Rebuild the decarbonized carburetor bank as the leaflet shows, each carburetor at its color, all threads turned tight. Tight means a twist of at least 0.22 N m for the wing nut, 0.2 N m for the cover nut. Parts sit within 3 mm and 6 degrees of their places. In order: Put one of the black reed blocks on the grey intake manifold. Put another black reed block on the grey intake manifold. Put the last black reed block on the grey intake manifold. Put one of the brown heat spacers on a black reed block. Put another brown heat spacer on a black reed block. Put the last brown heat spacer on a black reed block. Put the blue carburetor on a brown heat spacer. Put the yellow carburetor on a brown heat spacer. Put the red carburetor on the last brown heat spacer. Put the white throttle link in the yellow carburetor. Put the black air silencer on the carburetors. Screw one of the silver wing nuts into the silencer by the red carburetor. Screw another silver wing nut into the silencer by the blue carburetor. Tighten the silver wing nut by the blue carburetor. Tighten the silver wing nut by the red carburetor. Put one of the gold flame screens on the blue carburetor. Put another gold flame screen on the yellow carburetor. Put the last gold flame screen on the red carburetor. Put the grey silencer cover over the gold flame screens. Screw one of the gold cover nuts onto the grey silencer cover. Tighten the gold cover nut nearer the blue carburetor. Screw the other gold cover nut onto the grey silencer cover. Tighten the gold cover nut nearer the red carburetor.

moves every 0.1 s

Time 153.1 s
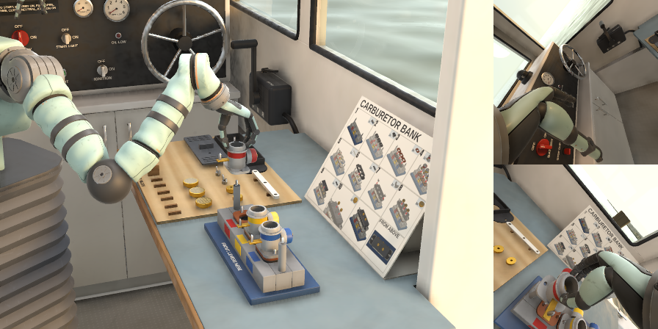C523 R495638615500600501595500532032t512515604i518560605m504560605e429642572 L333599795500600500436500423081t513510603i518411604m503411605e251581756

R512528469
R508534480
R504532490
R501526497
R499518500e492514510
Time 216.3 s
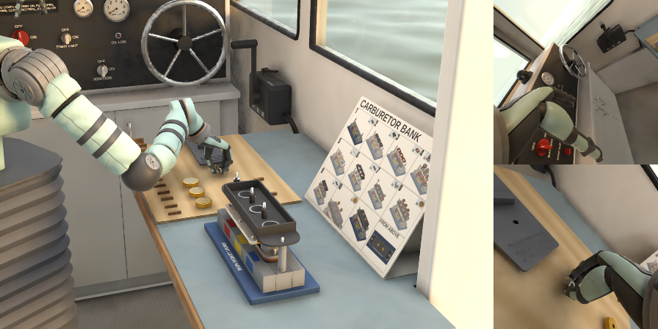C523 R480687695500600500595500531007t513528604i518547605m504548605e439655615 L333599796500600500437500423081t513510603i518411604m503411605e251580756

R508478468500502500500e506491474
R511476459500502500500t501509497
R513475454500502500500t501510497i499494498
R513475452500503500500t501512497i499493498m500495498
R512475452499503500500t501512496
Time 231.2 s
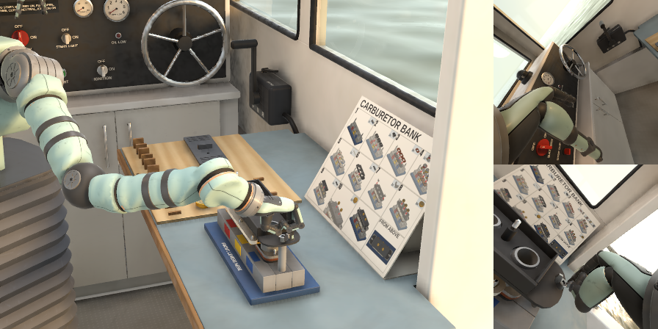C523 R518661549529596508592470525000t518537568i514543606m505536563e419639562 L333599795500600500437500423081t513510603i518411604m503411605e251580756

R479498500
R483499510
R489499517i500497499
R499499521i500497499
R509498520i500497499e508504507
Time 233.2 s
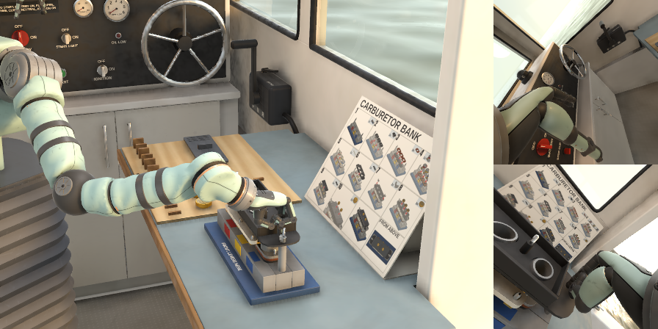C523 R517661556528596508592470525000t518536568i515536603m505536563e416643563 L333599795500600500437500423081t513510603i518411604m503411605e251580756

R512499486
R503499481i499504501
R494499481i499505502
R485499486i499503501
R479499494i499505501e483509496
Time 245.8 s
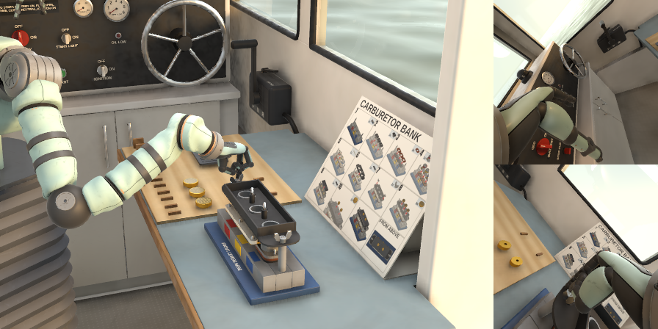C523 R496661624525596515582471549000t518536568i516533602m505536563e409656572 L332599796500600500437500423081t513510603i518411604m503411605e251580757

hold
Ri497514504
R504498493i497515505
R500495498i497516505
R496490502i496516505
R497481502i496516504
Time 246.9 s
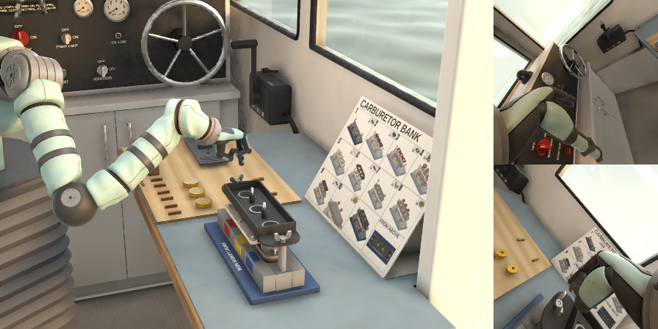C523 R494653625525596515582471549000t518537568i514544606m505536563e412653570 L333599795500600500437500423081t513510603i518411604m503411605e251580756

Ri500497499
Rt499500508i499507502m500500504
Rt498492526i500524504m499505521
Rt496470535i501538501m498526537
Rt496455527i502534499m499548536
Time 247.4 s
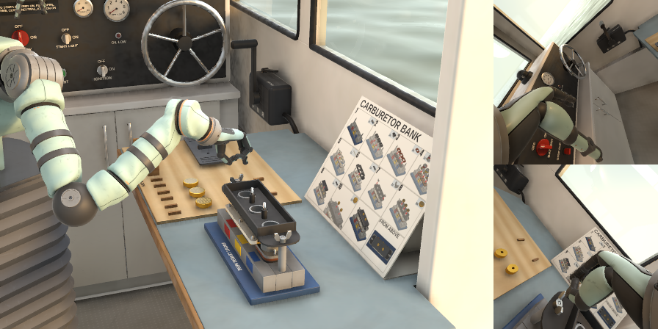C523 R495653625525596515582471549010t516529592i514563608m504541584e412653570 L333599795500600500437500423081t513510603i518411604m503411605e251580756

Rt497464512i502527496m500546521
Rt499478500i502514497m499526507
Rt499491498i502506498m499513500
hold
hold
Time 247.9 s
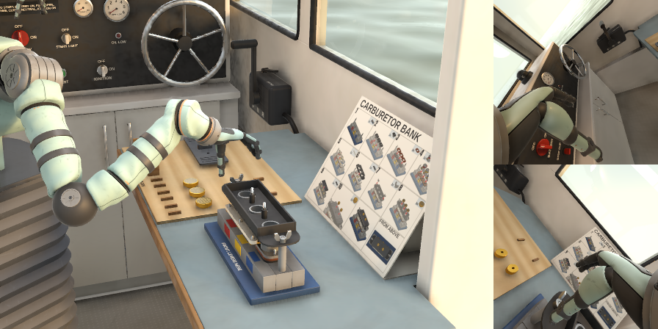C523 R495653625525596515582471549080t513491604i517588604m503588606e412653570 L333599795500600500437500423081t513510603i518411604m503411605e251580756

R494501506499498502500t500503501i501494501m500499499
R487506512498495504500t500509501i500488501m500492499
R482514517496493506500t500511501i500485501m500489500
R479522521495492506500t500512500i500495500m500488500
R477526523495491507500t500505500i500495500m500495500e499505506
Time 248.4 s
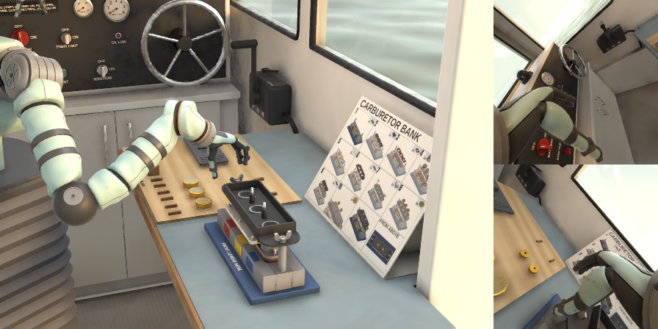C523 R487660632517598511579480558063t513501605i518575605m503578605e412653570 L333599795500600500437500423081t513510603i518411604m503411605e251580756

R476528524495490508500t500504500m500495500e500506507
R477528523495490507500t500504500m500498500e501505507
R479526521495491506500t501516499i500491500m500495500e502506507
R482522518495493505500t500501500i500498500m500499500e502505508
R485519515496495504500i500502500m500499500
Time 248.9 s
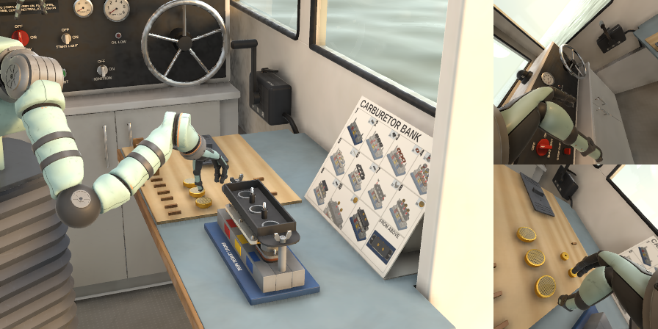C523 R475676644503600503570496571045t513513605i518568605m503573605e412656574 L333599795500600500437500423081t513510603i518411604m503411605e251580756

R490515510498496503500
R494512505499497502500
R497506501
hold
R499499499
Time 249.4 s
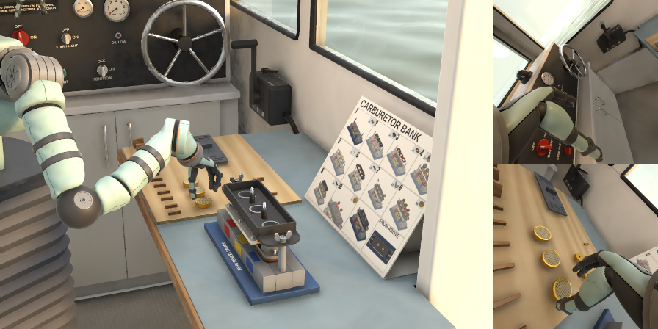C523 R472682647500600500567500574054t512506605i518573605m503573605e412657576 L333599795500600500437500423081t513510603i518411604m503411605e251580756

hold
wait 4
R500505499
R500512498499500500500
R500513498
R499511499
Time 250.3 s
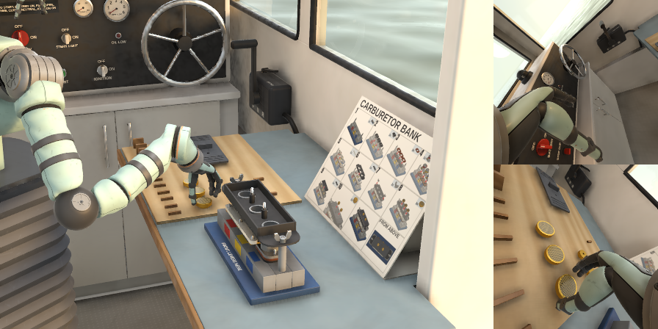C523 R472686647500600499567501575054t512506605i518573605m503573605e410659577 L333599795500600500437500423081t513510603i518411604m503411605e251580756

hold
R499501499
hold
hold
Rt500502500i500498500m500497500
Rt500504500i500495500m500495500
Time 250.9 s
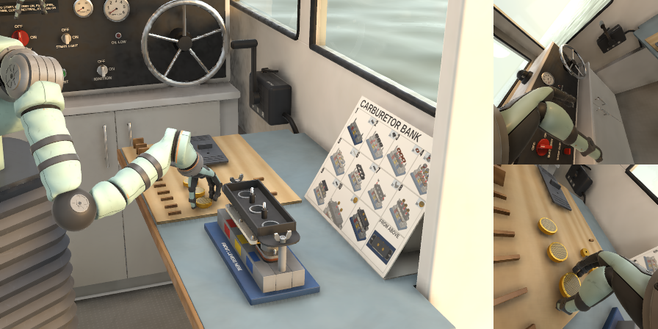C523 R472688647500600499567501574053t512506605i518572605m503572605e409659577 L333599795500600500437500423081t513510603i518411604m503411605e251580756

Rm500495500
Rt500504500i500495500m500495500
Rt500504500i500495500m500495500
Rt500504500i500495500m500495500
Rt500504500i500495500m500495500
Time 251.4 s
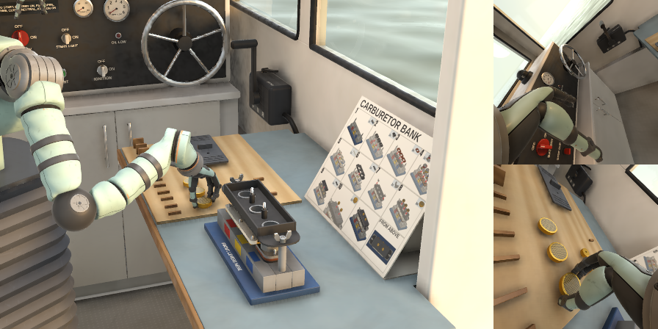C523 R472688647500600499567501574039t513512605i517565605m503564605e409659577 L333599795500600500437500423081t513510603i518411604m503411605e251580756

Rt500504500i500495500m500495500
Rt500500499i500499500m500499500
Rt500505499i500498499
Rt501510499i500495499m500499499
Rt501511499i500494499m500497499
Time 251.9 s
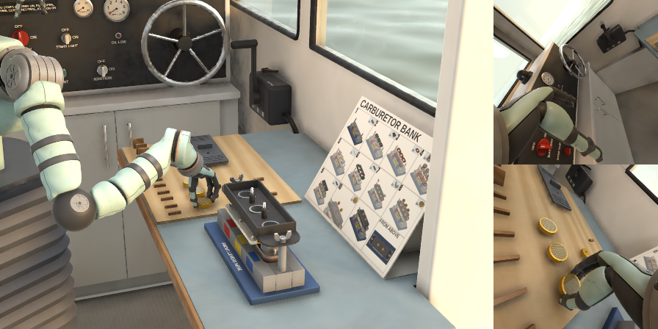C523 R472688647500600499567501574036t513514604i518562605m503563605e409659577 L333599795500600500437500423081t513510603i518411604m503411605e251580756

Ri500493499m500496499
Rm500495499
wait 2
R501490497
R503480493
R506473486500498500500e510487489
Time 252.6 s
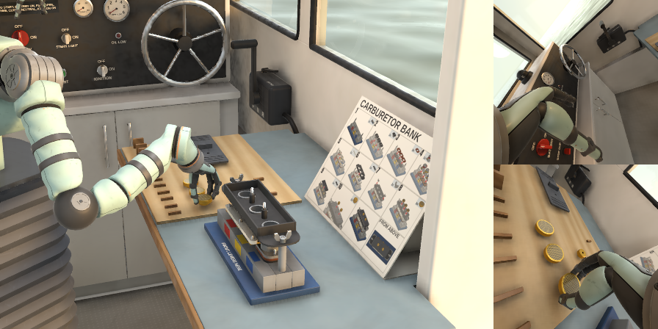C523 R473684646500600499567501574035t513514605i518562605m503562605e411657575 L333599795500600500437500423081t513510603i518411604m503411605e251580756

R510467479500497500500e511482484
R513462474500497500500e513476480
R514460472500496500500
R514460471500496500500
R514460471500497500500
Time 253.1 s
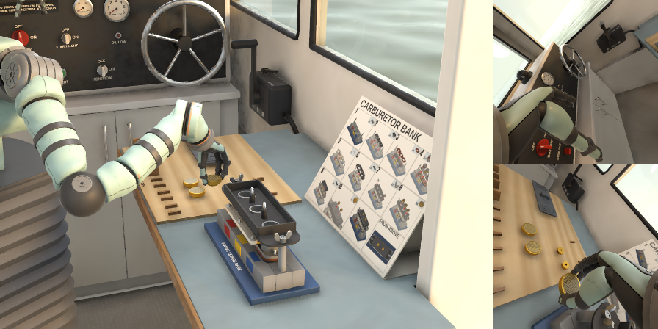C523 R480664632500600499561500579035t513514605i518562605m503562605e417644565 L333599795500600500437500423081t513510603i518411604m503411605e251580756

R514462470500496500500e508475487
R516466467500496500500e506479490
R518475462500495500500e503484492
R521485458500495500500e503488495
R522490455499495500500t499510498e504490497
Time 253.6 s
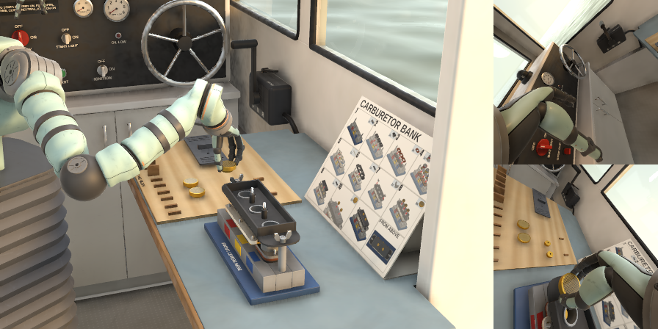C523 R489649612500600500554500584035t513514605i518562605m503562605e420633560 L333599795500600500437500423081t513510603i518411604m503411605e251580756

R522491454499494499500
R522491455499494499500
R522491456499495500500
R522492455499495500500
R522493455499495500500
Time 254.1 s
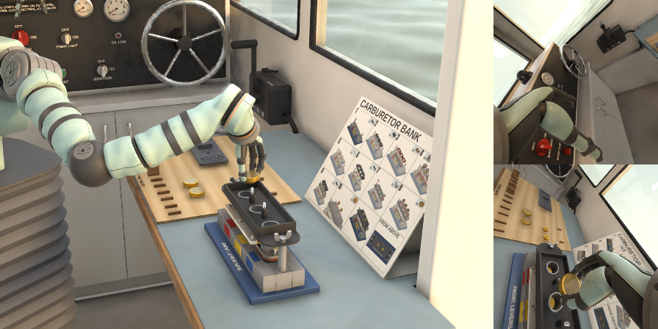C523 R502645587500600500544500590035t512514604i518562605m503562605e426625560 L333599795500600500437500423081t513510603i518411604m503411605e251580756

R521499457499495500500
R519507460498495499500t502510499
R514516470498497499500
R508523482498498500500
R503522491
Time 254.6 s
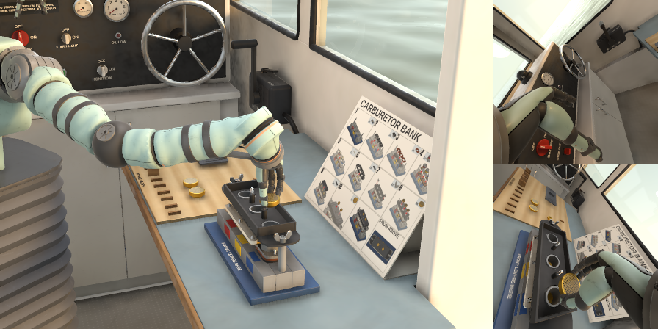C523 R511651569500600500537500593035t513514604i518562605m503561605e436618566 L333599795500600500437500423081t513510603i518411604m503411605e251580756

R500517497499500500500
R499508499
R499501500
hold
hold
hold
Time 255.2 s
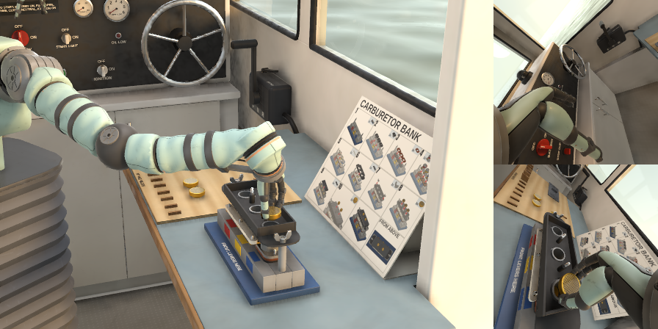C523 R511656568500600499537500593035t513514604i518562605m503561605e437620567 L333599795500600500437500423081t513510603i518411604m503411605e251580756

hold
hold
R498498500
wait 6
R499500500498500501500
R499502500497500501500
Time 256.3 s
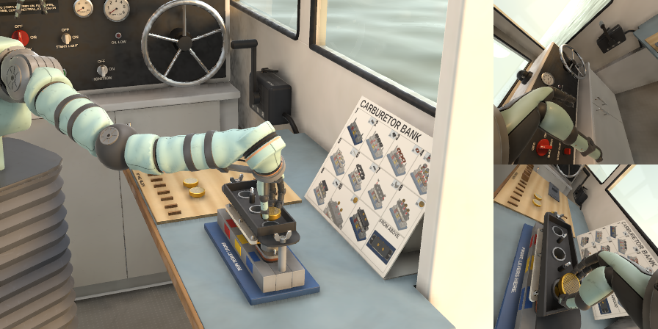C523 R511656568499600498537502593035t513514604i518562605m503561605e437620567 L333599795500600500437500423081t513510603i518411604m503411605e251580756

R499504500
R499507500
R499507500
R499506500t499510499m501496499
R499503500
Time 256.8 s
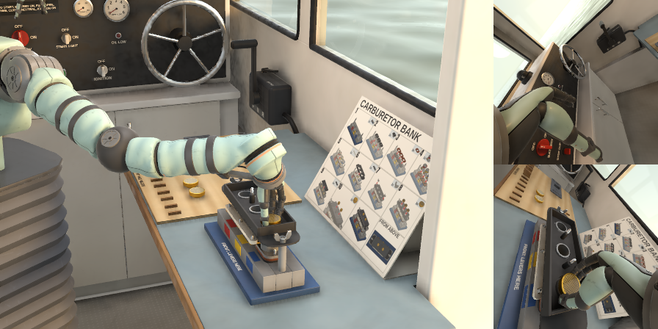C523 R511660568499600497537503593035t513514604i518562605m503561605e437622568 L333599795500600500437500423081t513510603i518411604m503411605e251580756

R499500500
hold
hold
Rt501508499i499495499m500497499
Rt500503500i500498500m500499500
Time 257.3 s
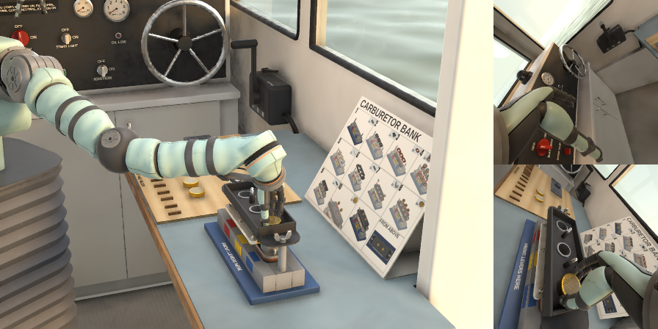C523 R511661569499600497537503593036t512513605i518561605m504562605e437623568 L333599795500600500437500423081t513510603i518411604m503411605e251580756

Rt500499500i500501500m500501500
Rt500499500i500501500m500501500
Rt500498500i500502500m500502500
Rt500498500i500503500m500503500
Rt500496500i500505500m500506500
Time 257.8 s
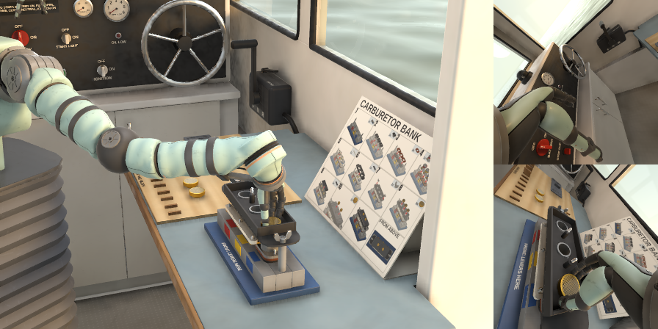C523 R511661569499600497537503593041t512511605i518565605m504565605e437622568 L333599795500600500437500423081t513510603i518411604m503411605e251580756

Rt501498500i500505500
Rt501499500m500503500
Rt501500500
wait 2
R499486500t500496500i500504500m499506500
R498473502
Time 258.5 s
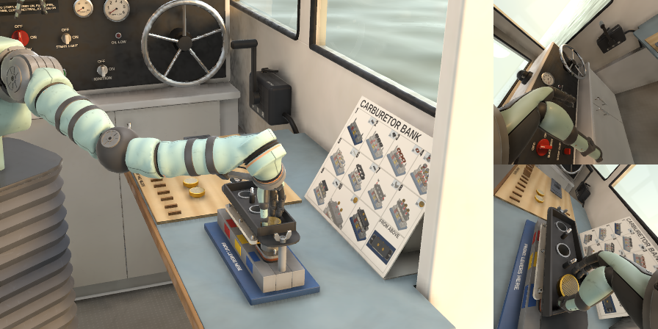C523 R511659568499600497537503593048t513509605i518569605m504570605e437622567 L333599795500600500437500423081t513510603i518411604m503411605e251580756

R494466510500503500500m500504500
R489466520500506500500e485501486
R482476533501509500500m500499500e479512485
R477490544501512500500
R475500548501513500500
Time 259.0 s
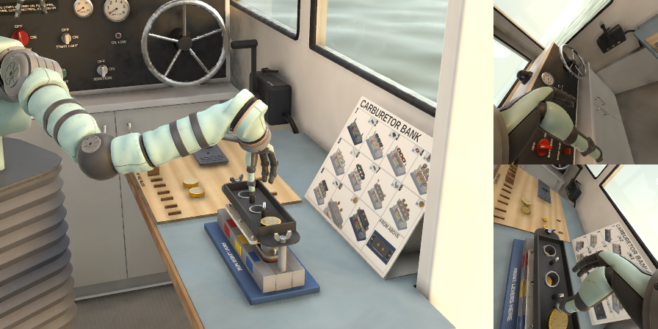C523 R504646583499600496549504587054t513506605i518572605m503573605e427624560 L333599795500600500437500423081t513510603i518411604m503411605e251580756

R475505549502512500500
R476507549502512500500
R476507548502513500500e488514499
R476507548502513500500e492514502
R476508548502513500500
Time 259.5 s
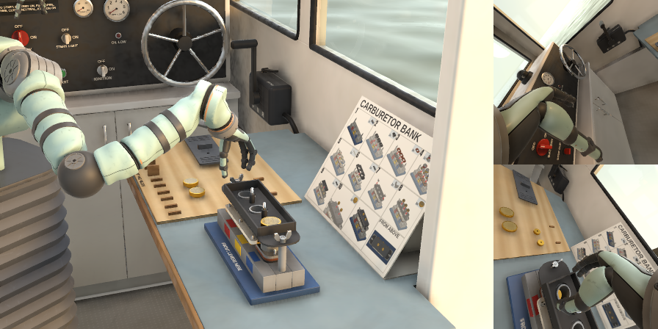C523 R492650610499600497569502572054t513506605i518572605m503573605e419632558 L333599795500600500437500423081t513510603i518411604m503411605e251580756

R476512547502513500500
R477516546501512500500
R479520544501511500500e508512512
R480524543501511499500e508518516
R480527542501511499500e509519520
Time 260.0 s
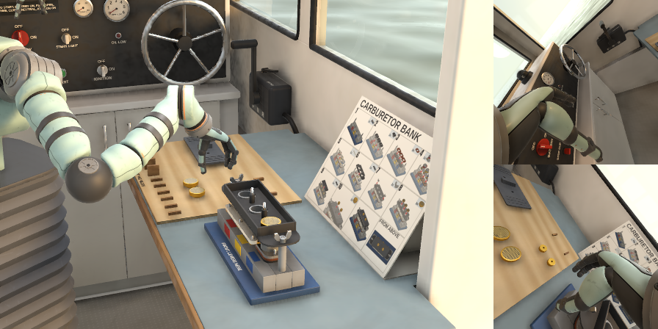C523 R480661635500600498584501554054t513506605i518572605m503573605e422637563 L333599795500600500437500423081t513510603i518411604m503411605e251580756

R479526541501511500500e510521524
R479526540501511500500e510525529
R481525539501510500500e508527532
R483522534501509500500
R485519528501508500500
